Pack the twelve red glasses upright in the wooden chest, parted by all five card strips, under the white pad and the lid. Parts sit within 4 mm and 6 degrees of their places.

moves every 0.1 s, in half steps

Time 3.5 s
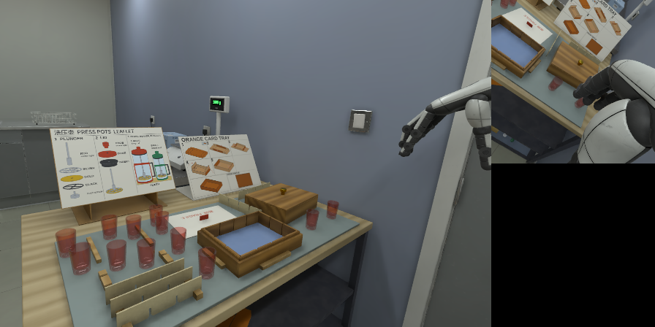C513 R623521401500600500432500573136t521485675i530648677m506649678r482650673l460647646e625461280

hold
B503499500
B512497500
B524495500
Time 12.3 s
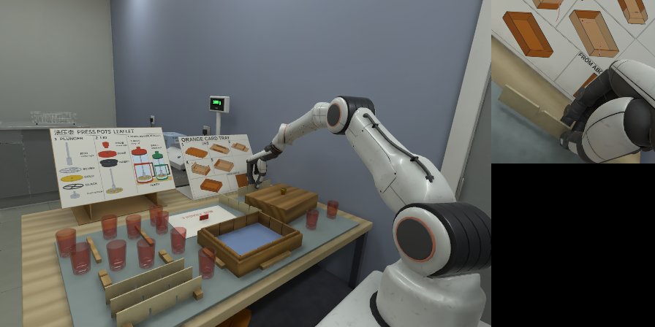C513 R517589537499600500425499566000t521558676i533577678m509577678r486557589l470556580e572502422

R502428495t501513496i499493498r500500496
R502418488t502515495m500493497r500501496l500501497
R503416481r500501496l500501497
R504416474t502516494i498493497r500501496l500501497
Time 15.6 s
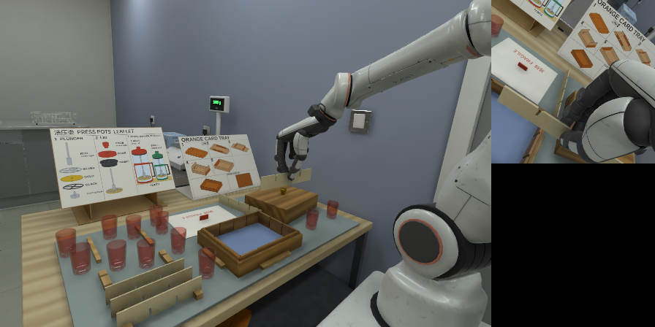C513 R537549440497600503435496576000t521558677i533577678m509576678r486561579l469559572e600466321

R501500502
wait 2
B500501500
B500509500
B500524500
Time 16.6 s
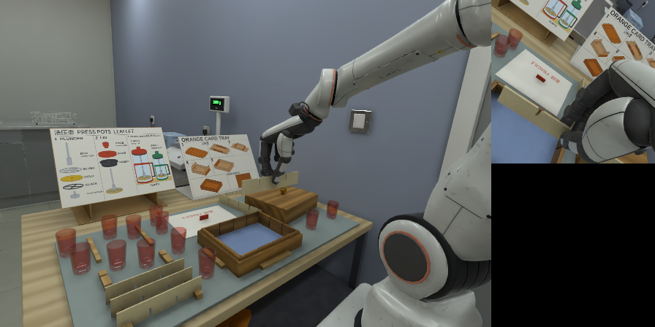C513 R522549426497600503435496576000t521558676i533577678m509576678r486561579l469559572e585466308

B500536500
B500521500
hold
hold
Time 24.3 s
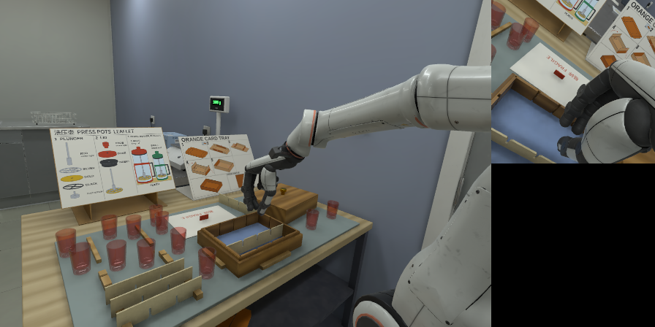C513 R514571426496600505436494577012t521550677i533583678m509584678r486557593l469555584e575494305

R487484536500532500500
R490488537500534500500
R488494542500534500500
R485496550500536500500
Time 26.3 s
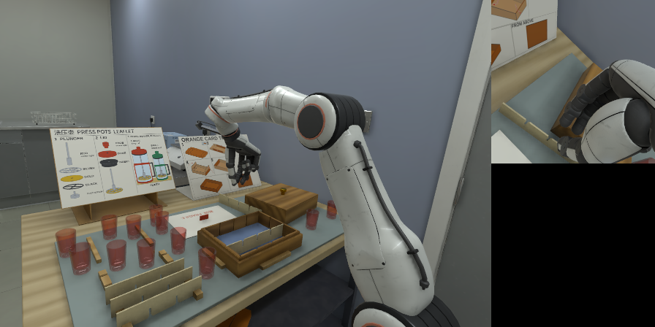C513 R496570484499600501561500579012t521550677i533583678m509584678r486557593l469555584e539506369

R488556542499514498500
R492568532500504500500
R497558519
R501538506
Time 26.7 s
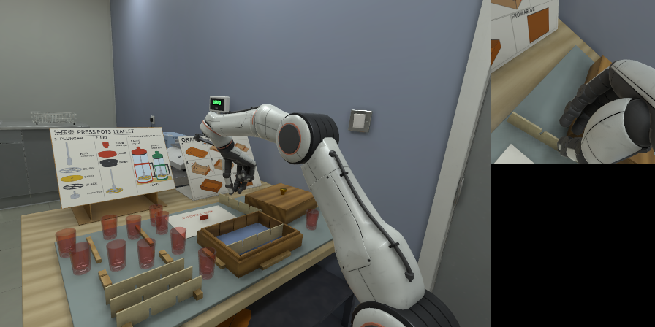C513 R494584492500600500566500575012t521550677i533583678m509584678r486557593l469555584e534514378

R501516497
hold
R501498497
hold
R502500499
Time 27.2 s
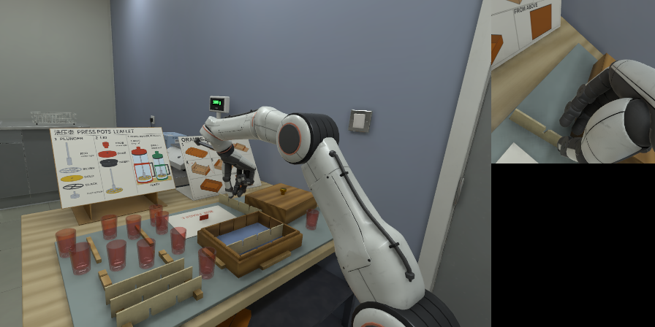C513 R494586492500600500566500575012t521550677i533583678m509584678r486557593l469555584e534514378

R502506499
R502514499
R501522497
R501526497t500503500i500498500m500498500
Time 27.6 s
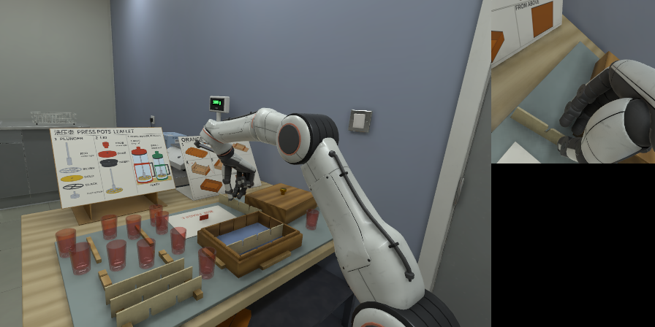C513 R494589492500600500566500575012t521550677i533583678m509584678r486557593l469555584e534514378

R501524497t500505500i500496500m500495500
R501518497t500505500i500496500
R501510497t500505500i500496500m500495500
Rt500505500i500496500m500495500
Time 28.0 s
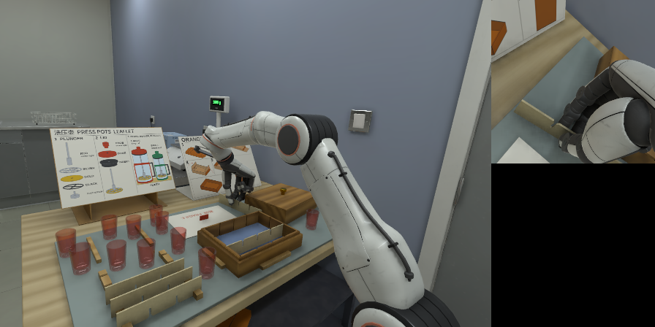C513 R494594492500600500566500575002t522555677i534579678m509578678r486557593l469555584e533515378

Rt500505500i500496500m500495500
Rt500501499i500499500m500499499
R502496499t500508497i499498499m500497498r500500499l501500499
R502486499t501516494i498495497m500494496r500500496l501501496
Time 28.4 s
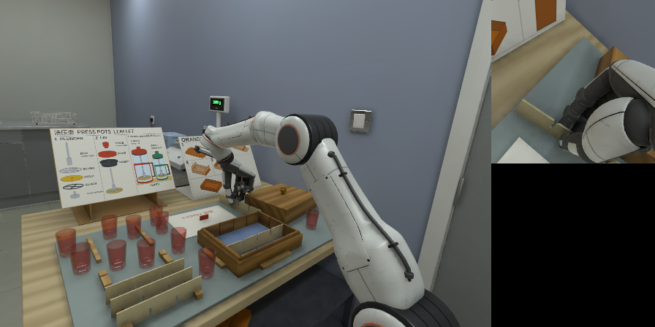C513 R494593492500600500566500575000t522556677i534577678m509577678r486557593l470555584e533515378

R501468497t502520493i498492497m499491496
R502444495r500500496l501501496
R503426486i499491497r500500496l501501497
R504424470r500500496l501501497
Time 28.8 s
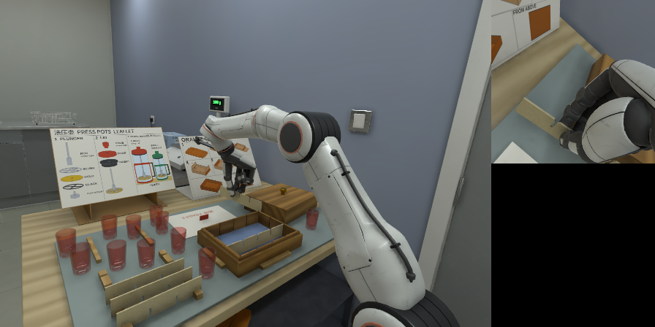C513 R494583490500600500566500575000t522558676i533577678m508576678r486557588l470557579e534513376

R505432456500498500500r499501496l500501497
R506456458500486500500r499501496l500500497
R504476463500470500500r500501496l500501497
R503488466500464500500
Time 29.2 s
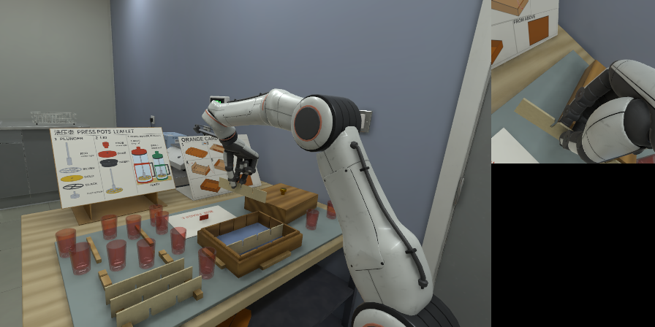C513 R495573482500600501557499582000t522558676i534577678m508576678r486558583l470558575e540504367

R505490465500464500500r500502498l500501497
R506492458501466502500
R507494451501466502500r499502498
R508496447501464502500
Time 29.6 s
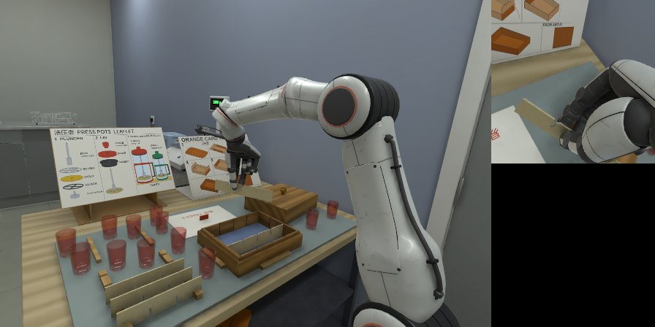C513 R496571473500600501533499595000t522558676i534577678m508576678r486560580l469559572e549497355

R506498443501464502500
R507498440501466502500
R509496440500466500500
R510496441500466500500
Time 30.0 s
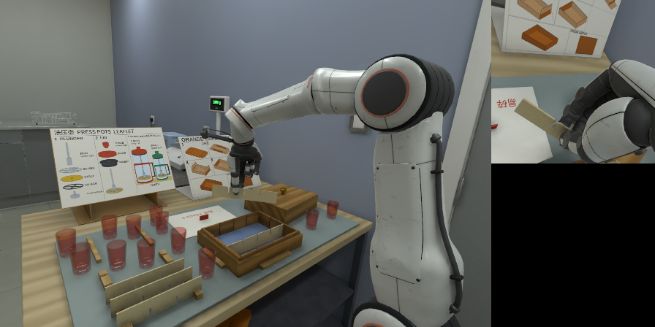C513 R497571461500600502506498600000t522558676i534577678m508576678r486560580l469559572e558492341

R508498442501464502500
R508498442499464503500
R508498442498466501500
R506498443500466500500
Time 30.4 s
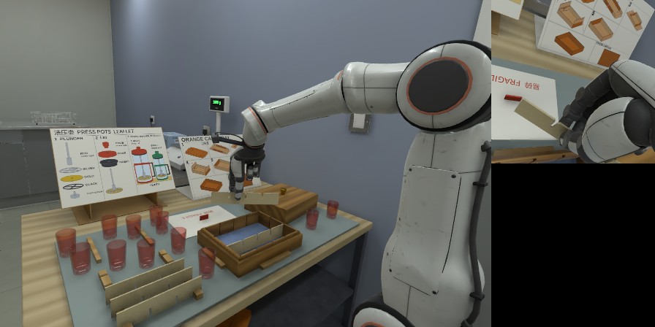C513 R498571448499600503478497598000t522558676i534577678m508576678r486560580l469559572e566491329

R506498443500466500500
R508498442498464501500
R509498444498464501500
R507500451498464501500
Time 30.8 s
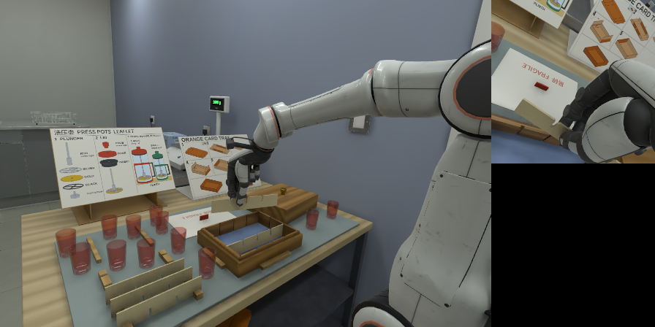C513 R499571435498600504453496588000t522558676i534577678m508576678r486560580l469559572e573492319

R505502461498466501500
R504514463498474501500
R505526465498484501500
R502532475498492501500
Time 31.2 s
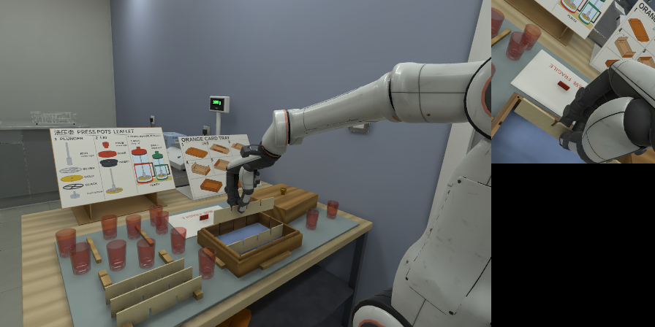C513 R500574427498600504436496577000t522558676i534577678m508576678r486560580l469559572e575492313

R502530488
R500520496
R500506500498500501500
hold
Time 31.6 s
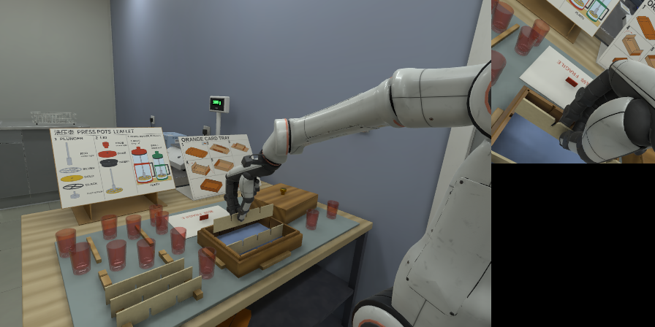C513 R500579425498600503435496576000t522558676i534577678m508576678r486560580l469559572e575492313

hold
R501500497501498502500
R501502497503496501500
R503504497503494501500
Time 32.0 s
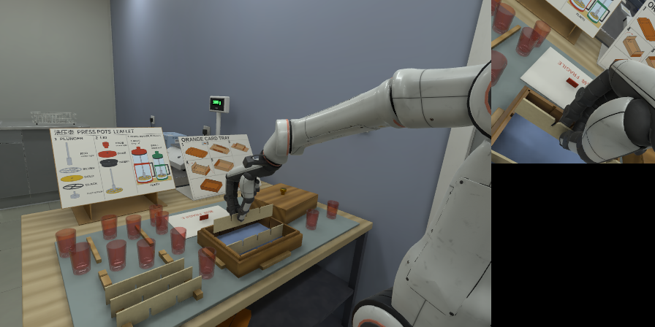C513 R500579425497600504434495575000t522558676i534577678m508576678r486560580l469559572e575493313

R501504497503494501500
R502504499
R502506499
R500506500
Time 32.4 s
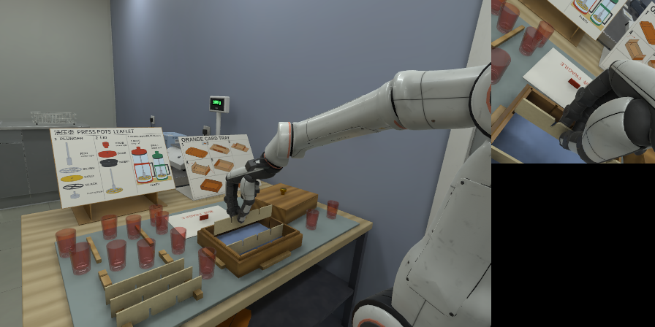C513 R501580425496600505432494573000t522558676i534577678m508576678r486560580l469559572e575493312

R500508500
R502508499
R502510499
R500510500t502517494r500501499
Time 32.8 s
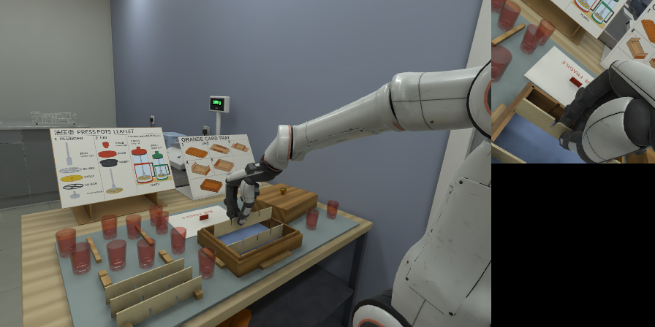C513 R500582425496600505432494573000t522558676i534577678m508576678r486560580l469559572e575492313

R500510500i497491497
R500506500
hold
hold
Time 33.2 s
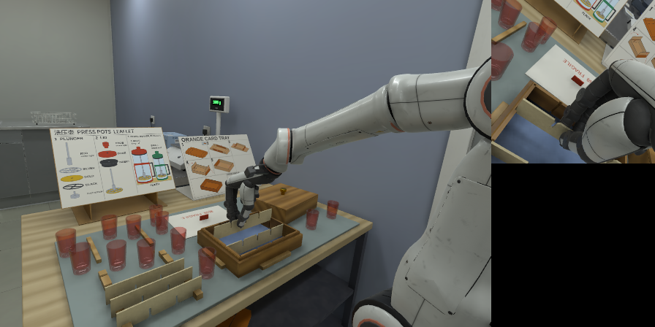C513 R500584425496600505432494573000t521557676i533577678m508576678r486561579l469559572e575492313

R502506499
R502514499
R502518499
R502518499
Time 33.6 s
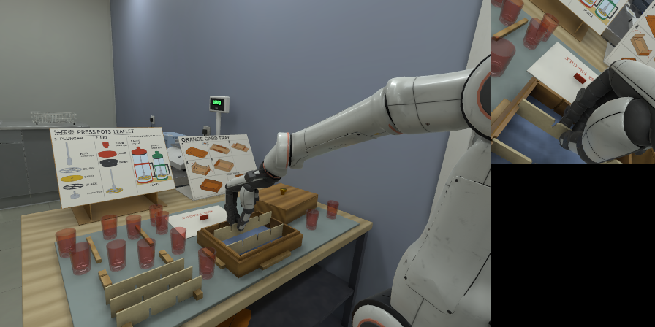C513 R500587425496600505432494573000t521558676i533577678m508576678r486561579l469559572e574492314

R500516500
R500516500
R502514499
R502514499
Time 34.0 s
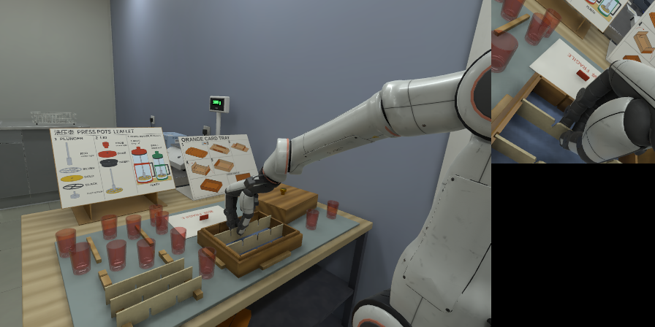C513 R500590425496600505432494573000t521557676i533577678m508576678r486561579l469559572e574492315

R500512500
R500510500
hold
hold
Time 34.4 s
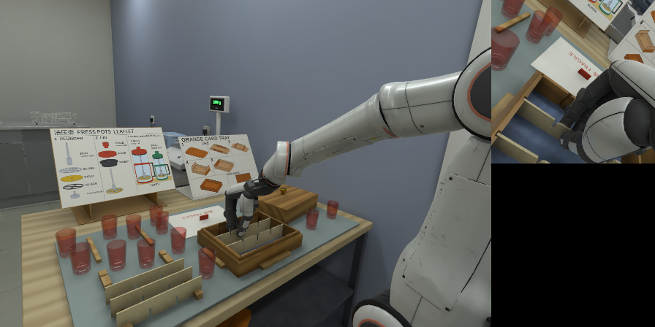C513 R500592425496600505432494573000t521558676i533577678m508576678r486561579l469559572e573492316

Rt501509497i499495498m500496498
Rt500501500i500499500m500499500
R502500499t500499500i500501500m500501500
Rt500499500i500502500m500502500
R500500500t500498500i500502500m500502500
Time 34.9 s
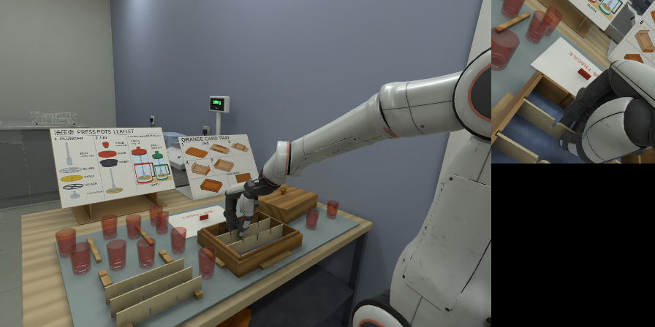C513 R500592425496600505432494573001t521555677i533578678m508578678r486561579l469559572e573492316

Rt500498500i500503500m500503500
Rt500494500i500505500m500505500r500500504l501498505
Rr500498505l500498504
Ri501502500r500497510l501498508
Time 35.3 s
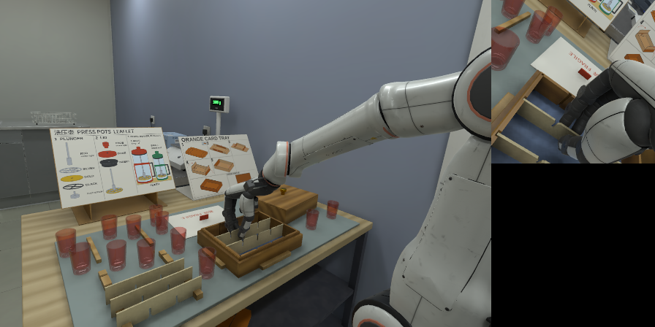C513 R500592425496600505432494573011t521550677i533583678m508583678r486560583l469557575e573492316

R503496501l500499505
R503484501r500500505
R500470500r500500503l500500502
R498450496r500500503l501500502
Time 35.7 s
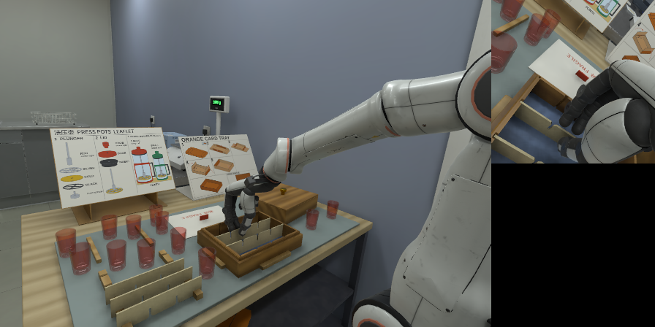C513 R500589425496600505432494573013t521549677i534583678m508583678r486558591l469556581e574492315

R495432493l501500502
R487424486r500499502l501500502
R476430474
R460444458497500499500l500499502
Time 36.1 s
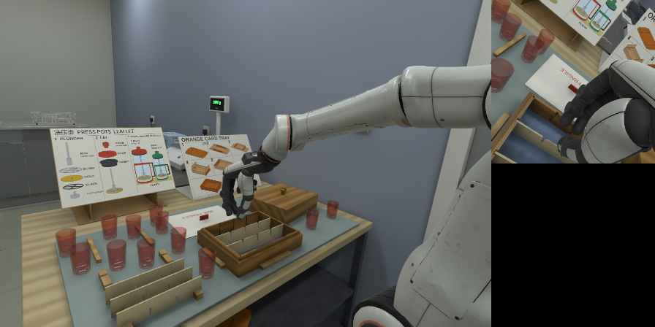C513 R497574422496600505433494574013t521549677i534583678m508583678r486557594l470556584e578493310

R448460444
R439478435497500499500
R434492428497500499500
R432498427497500499500
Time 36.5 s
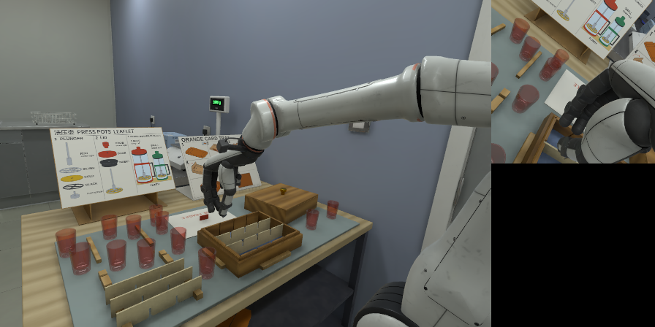C513 R485568408498600504433495574013t521549677i534583678m508583678r486557594l469555585e584494311

R431500425496500500500
R432500427496500500500
R434500428496502500500
R433502426
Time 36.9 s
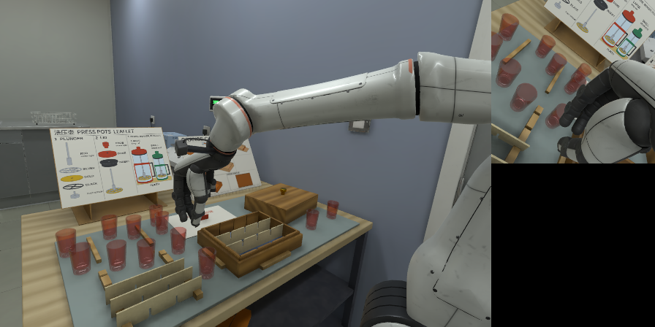C513 R470568391499600503434498575013t521549677i534583678m508583678r486557594l469555585e585493317

R434506428496500500500
R436522432496500500500
R443542439496500500500
R461560454
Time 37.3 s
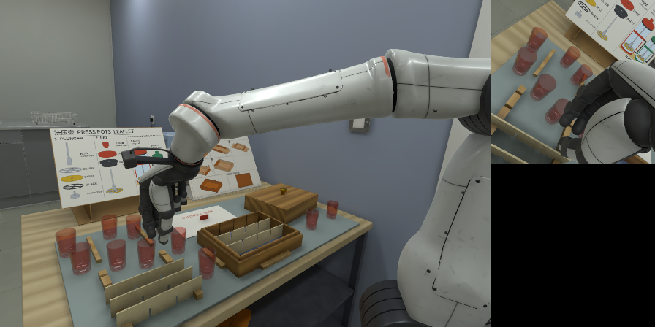C513 R456573376500600501434500575013t521549677i534583678m508583678r486557594l469555585e579492324

R477568473
R491558489
R499540498
R503516503
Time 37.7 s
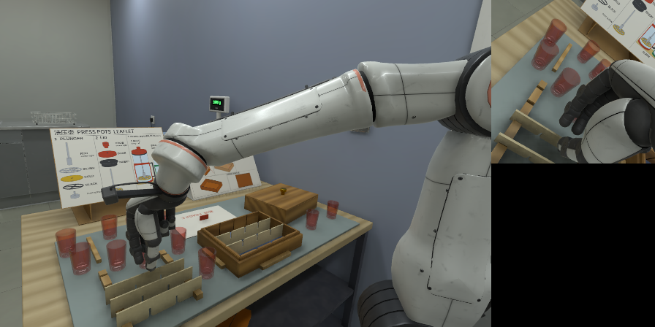C513 R452585372500600500434500575013t521549677i534583678m508583678r486557594l469555585e574491326

R505504502
hold
hold
hold
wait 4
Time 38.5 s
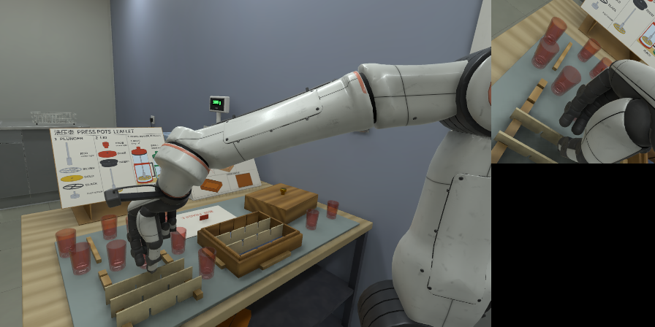C513 R452585372500600500434500575013t521549677i534583678m508583678r486557594l469555585e574491326

R503506501
R503516501
R503522501
R503524501t500504500i500497500m500497500
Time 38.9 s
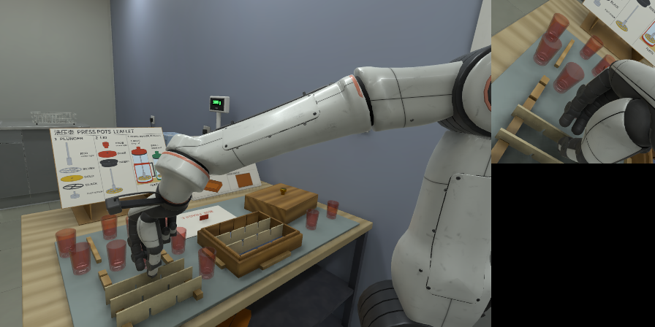C513 R452589372500600500434500575013t521549677i534583678m508583678r486557594l469555585e573491326

R503524501t500506500i500495500m500495500
R500518500t500506500i500494500m501495500
R502510499t500505500i500494500m500494500
Rt500505500i500494500m500494500
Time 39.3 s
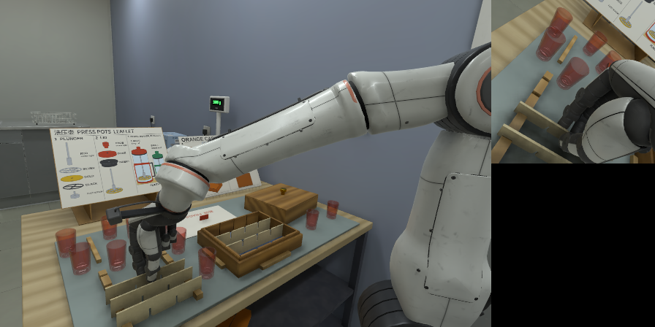C513 R452593372500600500434500575001t521555677i534577679m509577679r486557594l469555585e571491327

Rt501504499i499498499m500498499r500501499l501500499
Rt501512495i498496497m500496496r500501496l501501497
R503498501t502519492i498493496m499493495r500500496l501501496
R501484502i498491496r500500496l501501496
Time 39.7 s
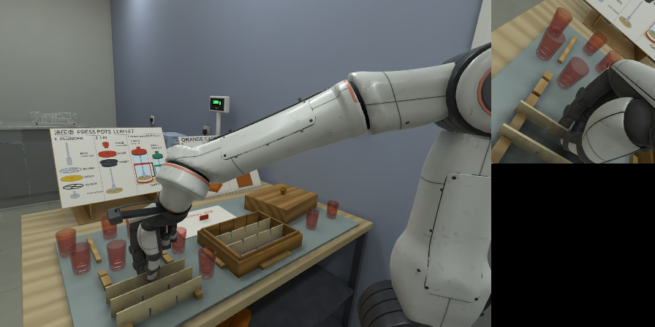C513 R453592372500600500434500575000t521558676i534577678m509577678r486557590l470556581e572491327

R501466502m499491496r500500496l501501496
R506442504r500500496
R510426509r500501496l500501497
R524424520r499501496l500501497
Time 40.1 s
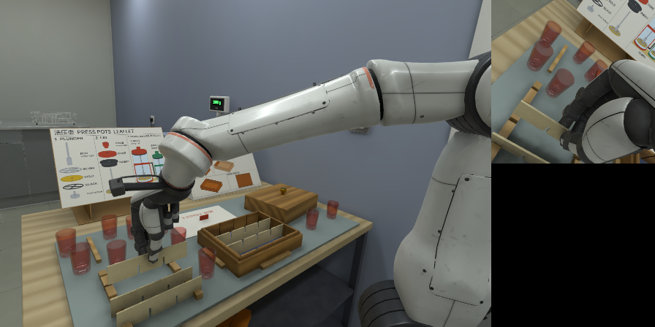C513 R454579374499600500434499575000t521558676i534577678m509577678r486558585l470557577e576491325

R535432531500502500500
R533456531500512500500r500501496l500501497
R526478524500524500500
R525492522501532497500l500501497
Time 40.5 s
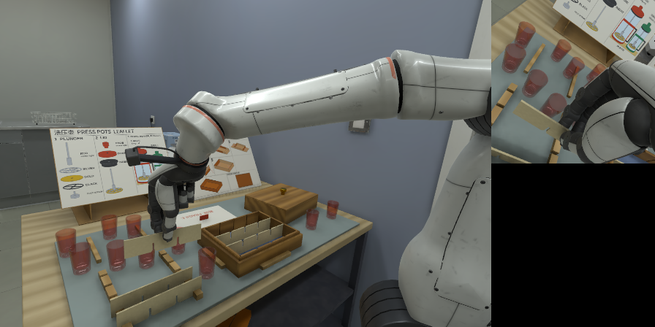C513 R461571380499600500444499583000t521558676i534577678m509577678r486559581l469559573e581492323

R531492526501536497500r499502498
R539494535502536499500
R549498544502536499500
R556500548501538497500
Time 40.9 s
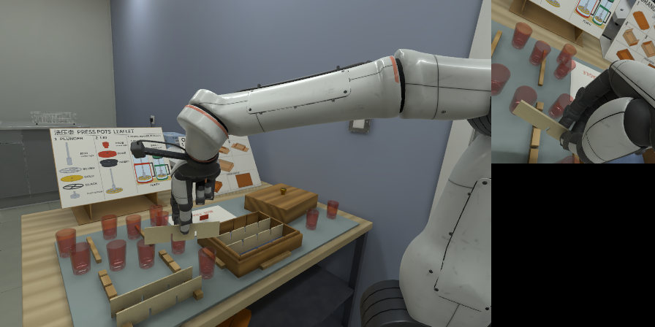C513 R470570388499600500468499595000t521558676i534577678m509577678r486560580l469559572e582492323

R554500551503538497500
R554500551504538498500
R556500550504538498500
R558500549501536497500
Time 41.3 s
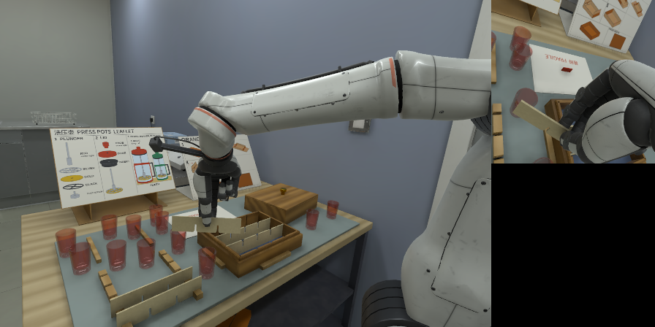C513 R482570399499600501496499600000t521558676i534577678m509577678r486560580l469559572e582492321

R556502550501536497500
R557502552503538497500
R555500552503538497500
R557500552503538497500
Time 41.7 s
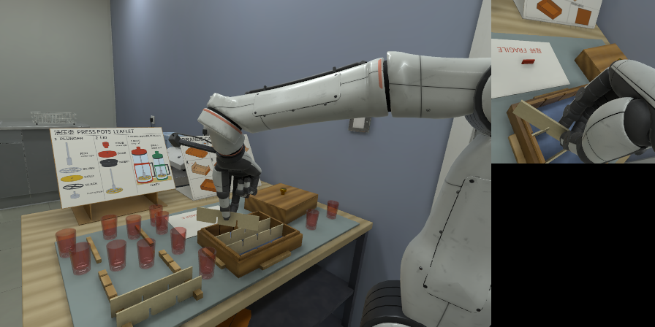C513 R494570410500600502524498597000t521558676i534577678m509577678r486560580l469559572e579492321

R557502552503538497500
R556500550504538498500
R556500550502538499500
R557502552503538497500
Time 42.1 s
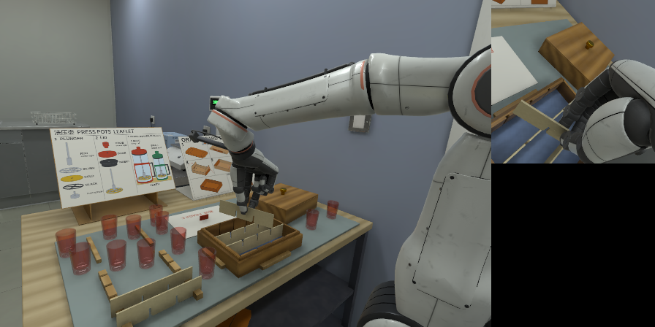C513 R506570420500600502550498587000t521558676i534577678m509577678r486560580l469559572e574491323

R555502552503538497500
R551502548501536497500
R549502542503536497500
R543516538503530497500
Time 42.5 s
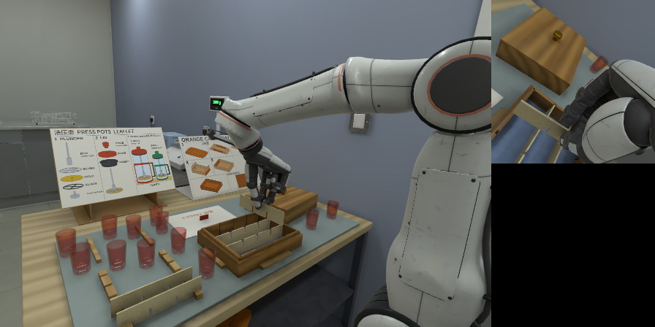C513 R517571430502600503571497570000t521558676i534577678m509577678r486560580l469559572e567491328

R535528531502522499500
R524534520502512499500
R510530509
R503518501
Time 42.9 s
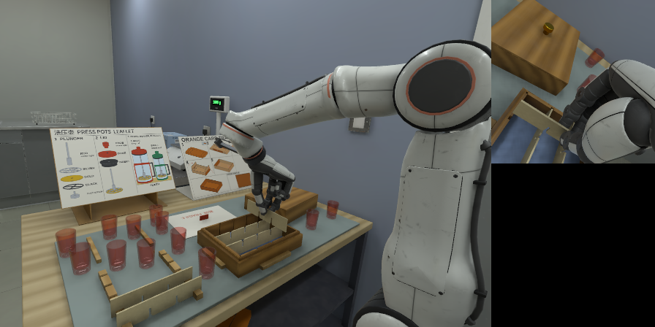C513 R521577434502600503576497565000t521558676i534577678m509577678r486560580l469559572e564491331

R502506499
hold
Rt501516495r500501499
R500500500
R499504498499498498500
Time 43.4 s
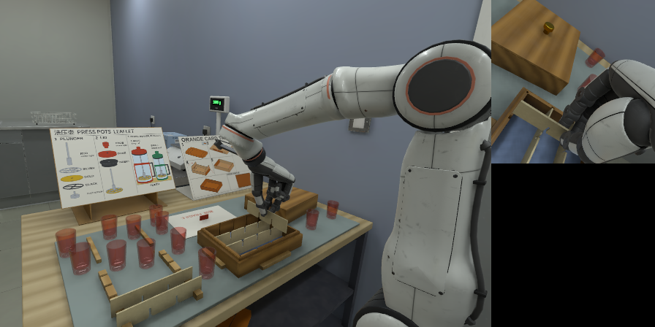C513 R521578434502600503576496565000t521558676i534576678m509577678r486561579l469559572e564491331

R499508498
R500508500
R500506500
R502506499
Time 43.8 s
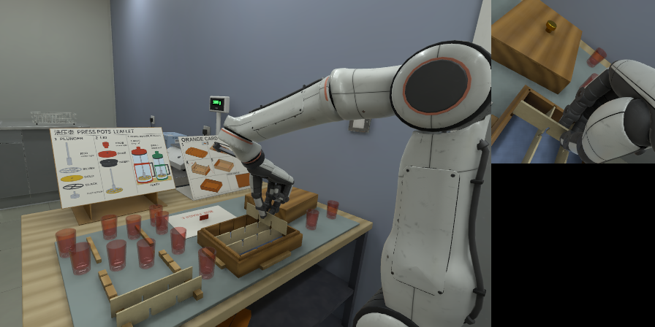C513 R521580434503600503576496565000t521558676i534577678m509577678r486561579l469559572e564491332

R502508499
R502510499
R502510499
R500510500
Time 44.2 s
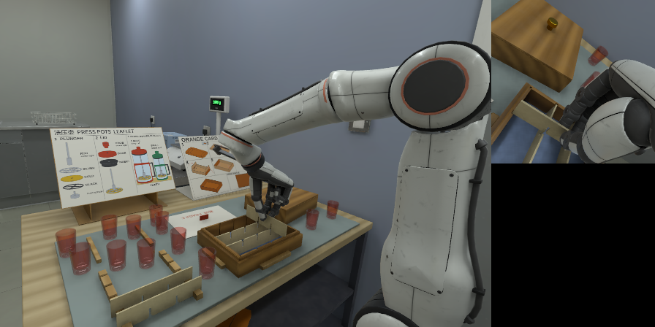C513 R521582434503600503576496565000t521558676i534577678m509577678r486561579l469559572e563491332

R500510500
hold
hold
R502498499
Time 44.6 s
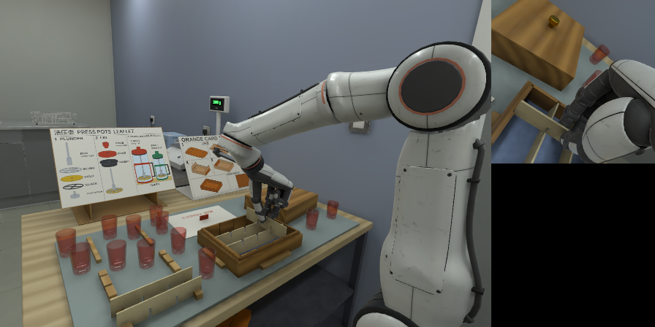C513 R521583434503600503576496565000t521558676i534577678m509577678r486561579l469559572e563491333

hold
R502500499
R502506499
R502512499
R500518500
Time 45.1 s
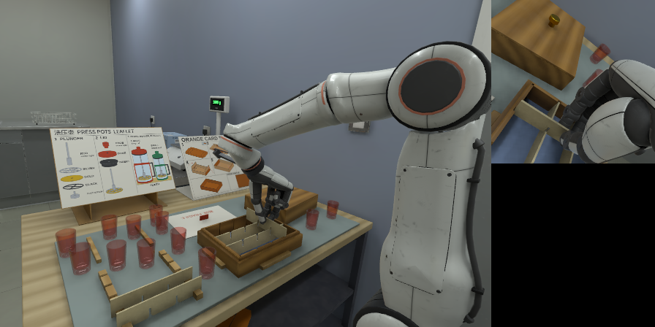C513 R521584434503600503576496565000t521558676i534577678m509577678r486561579l469559572e563491333

R500518500
R502518499
R502518499
R502516499
